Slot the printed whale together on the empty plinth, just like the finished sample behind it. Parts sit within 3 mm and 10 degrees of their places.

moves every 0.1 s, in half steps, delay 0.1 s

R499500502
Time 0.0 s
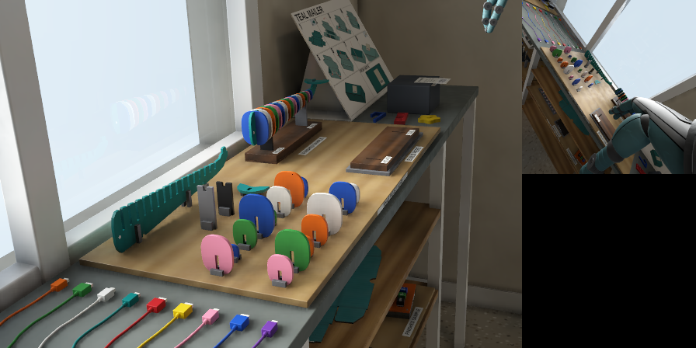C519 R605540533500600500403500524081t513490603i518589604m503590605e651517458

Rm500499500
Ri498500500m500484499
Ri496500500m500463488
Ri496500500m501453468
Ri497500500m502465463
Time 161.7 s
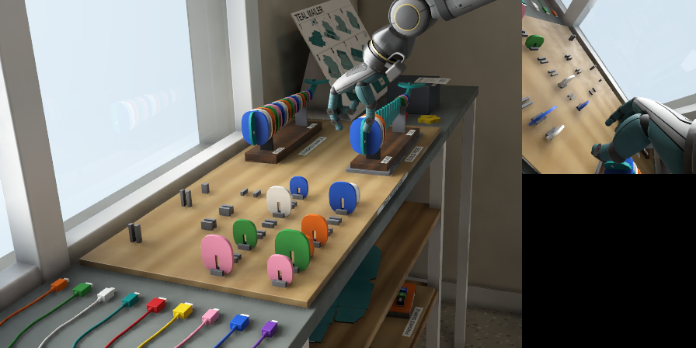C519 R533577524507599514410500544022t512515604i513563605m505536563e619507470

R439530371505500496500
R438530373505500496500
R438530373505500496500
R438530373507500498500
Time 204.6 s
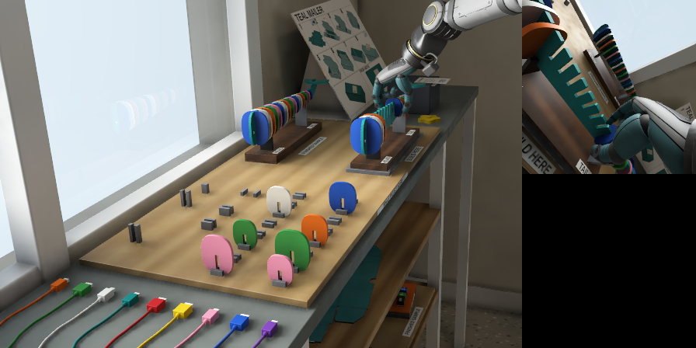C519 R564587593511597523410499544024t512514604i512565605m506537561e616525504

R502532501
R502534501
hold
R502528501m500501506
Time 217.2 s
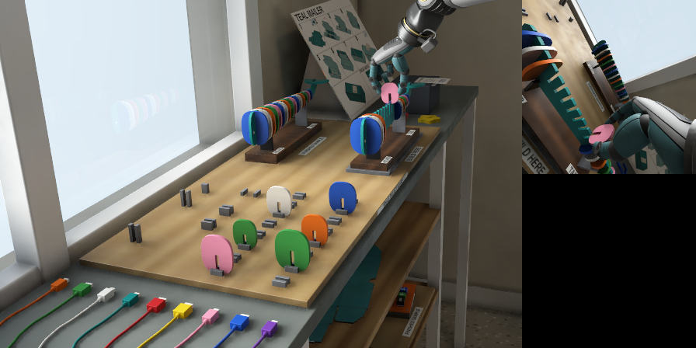C519 R562577589513597523408503539018t512518604i513561605m505537553e614522501

hold
hold
Rt503517496i502482495
hold
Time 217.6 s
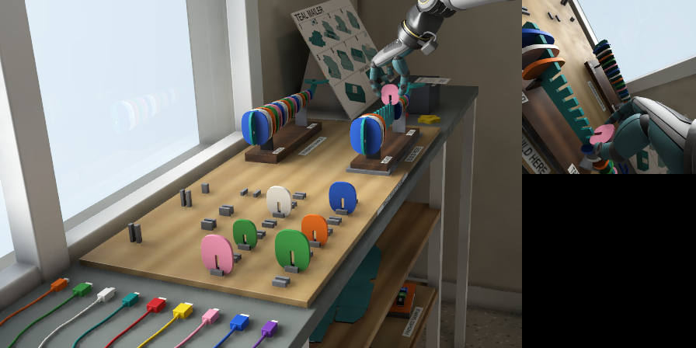C519 R562578589513597523408503539018t511518604i513561605m505537553e614522501

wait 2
R499504502
R499500502t502513497i502487497
Rt501505499i501495499
R500500500t500499500i500501500
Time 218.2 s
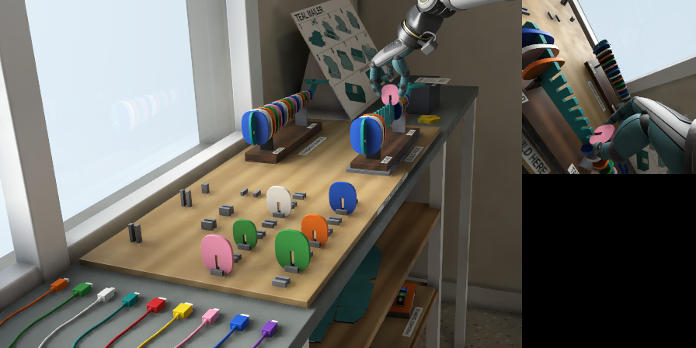C519 R562578589513597523408504539019t512518604i512561605m505537553e614522501

Ri500501500
Rt500498500i500502500
Rt500498500i500502500
Rt500497500i500503500
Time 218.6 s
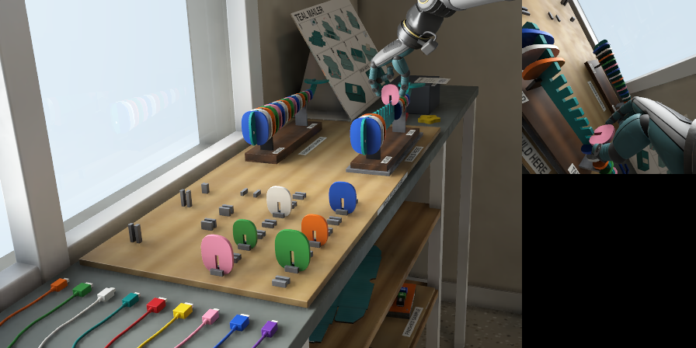C519 R562578589513597522408504539022t512515604i512563605m505537553e614522501

hold
Rm500499504
Rt501499500m500499506
Rm500499506
R500502500502502501500m500500505
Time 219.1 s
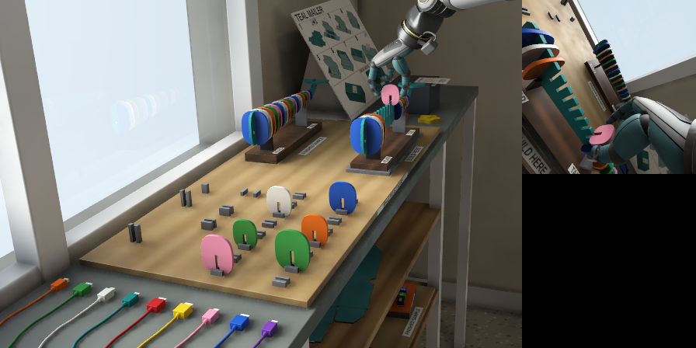C519 R562578589513597522408504539026t512513604i512566605m505536558e614522501

R500504500
Ri501500500m500500502
R498504499
R500506500
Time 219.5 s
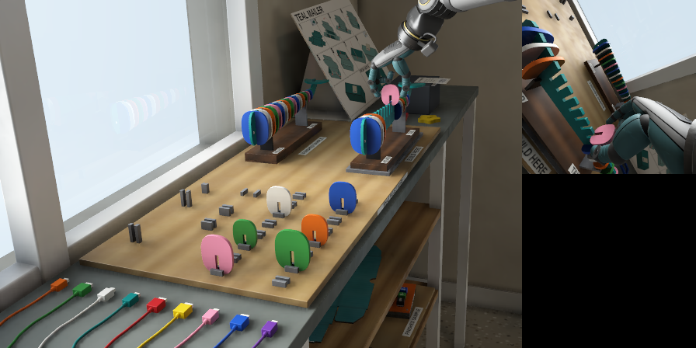C519 R562578589513596523408503540026t513513604i512566605m505536562e614522501

R500512500
R502522501
R503528500
R504534501m500501502
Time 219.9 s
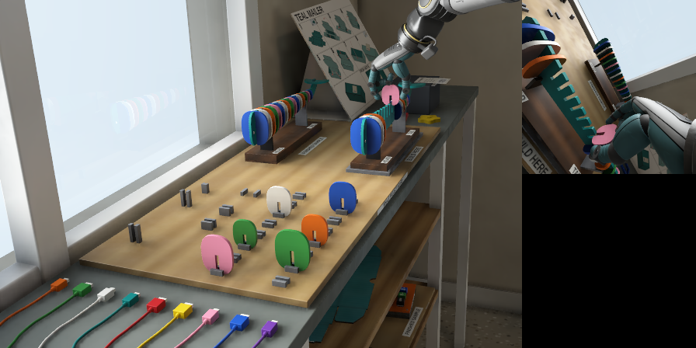C519 R562580589513596523408502540025t513513604i513566605m505536560e614522501

R503538502
R503544502m500500504
R502548501m500500505
R502542501
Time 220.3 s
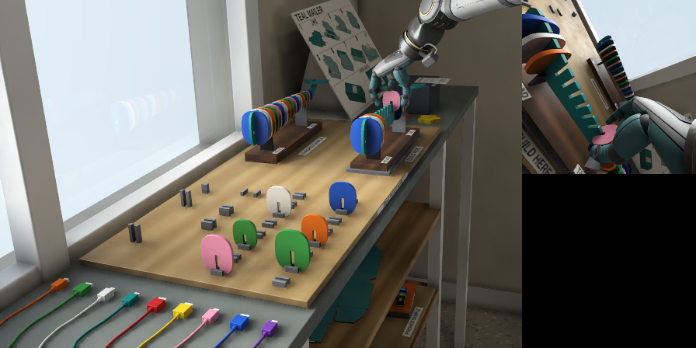C519 R562583590512596524408502540026t513513604i513566605m505536558e614522501

Rm500500506
hold
Rm500501506
Rm500501506
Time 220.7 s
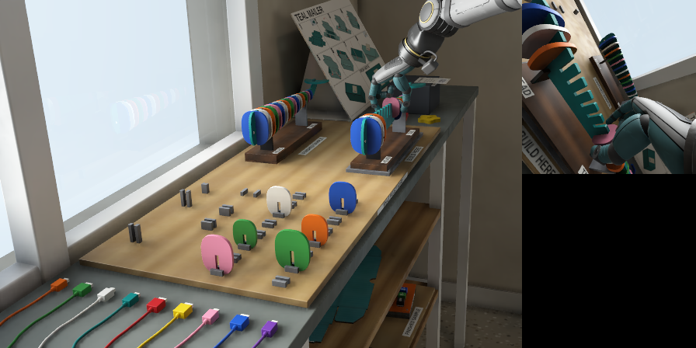C519 R562586590512596524408502540025t513513604i513566605m505536559e614523502

Rm500501507
R502518501m500501507
R502526501m500501507
R502532501
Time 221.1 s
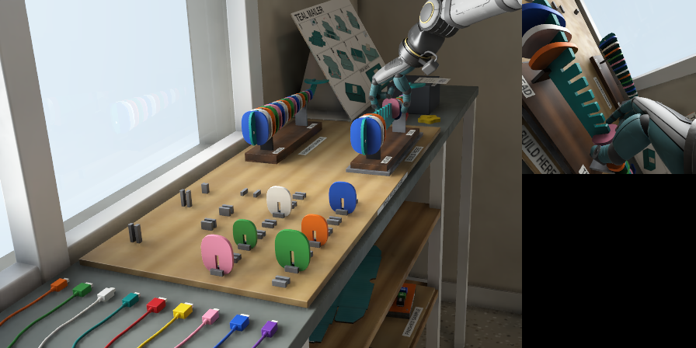C519 R562586589512596524408502539026t513513604i513566605m506536561e614523502

R500536503499502502500m499501507
R500532503
R500528503
hold
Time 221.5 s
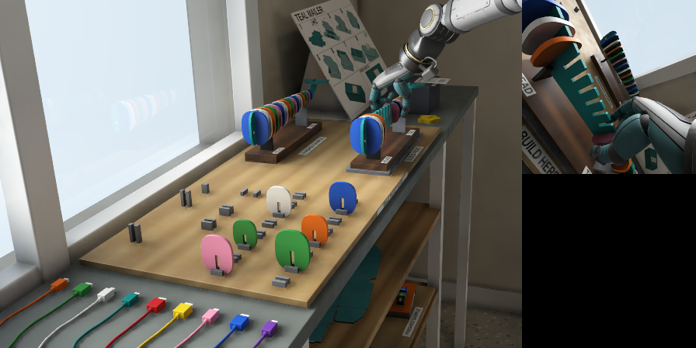C519 R562589590512596524408501540025t513513604i513566605m505536562e614523503

Rm500502507
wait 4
R502500501
R502474501
R498434499
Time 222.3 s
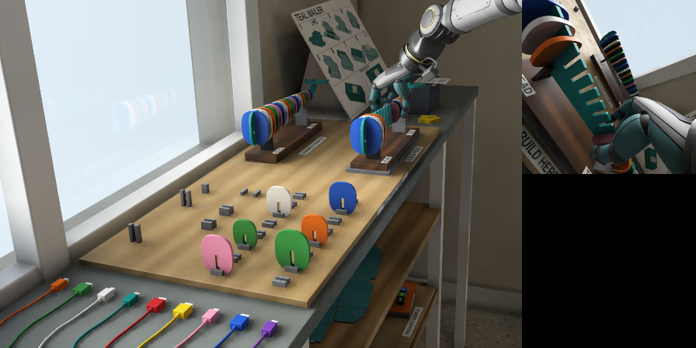C519 R562589590511596524409501540026t513513604i513566605m505536562e615523503

R490402490t500497500i500503500m500501504
R470406457m500500497
R446436422m500499495
R427468397m500499495
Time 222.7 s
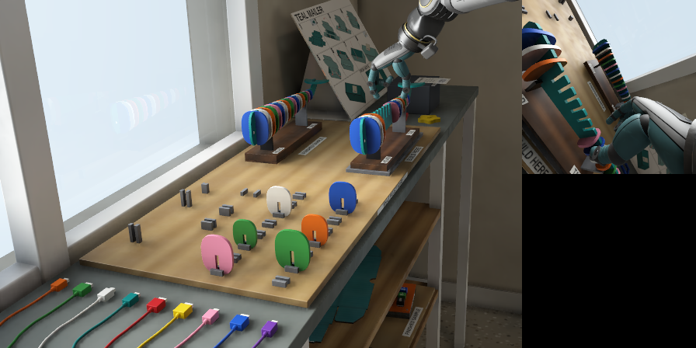C519 R561577588512597523408501540029t513511604i513568605m505538568e614521499

R418486386
R416496382
R416500379500502500500
R416500379
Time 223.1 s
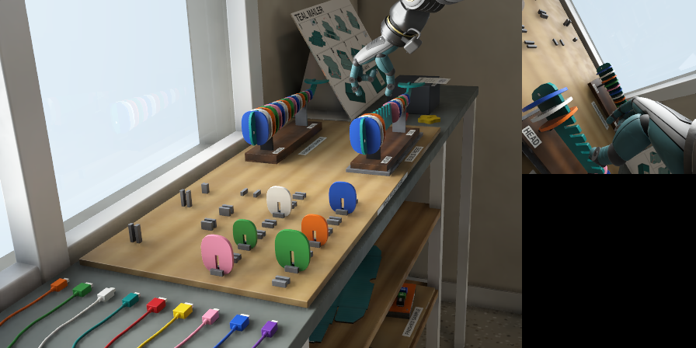C519 R549573570512596523409502540030t513510604i513568605m505537563e612514488

R415500380
R415504380
R415508380
R415516380499502502500
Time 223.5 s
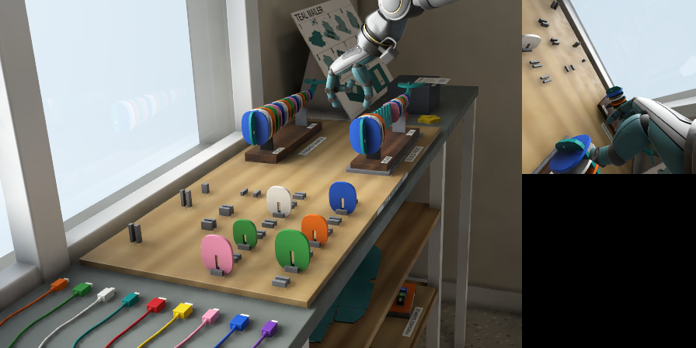C519 R535573551512596524409501541030t513510604i513568605m505537563e610511479

R416522382
R418528383
R418532383
R417532384
